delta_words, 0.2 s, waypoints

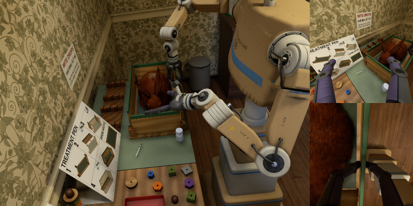R 29 827 1263, 5 100 1, 100 -5 3, 2, tips 0 -7 145, 0 11 147. L -56 608 789, -73 37 57, 62 0 79, 126, tips 0 75 146, 0 -74 147. Base. Camera 984, -7 61 79, 99 12 0

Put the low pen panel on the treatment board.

R down 14 tipaway 0 close 2t500528482i500456466 L near 1
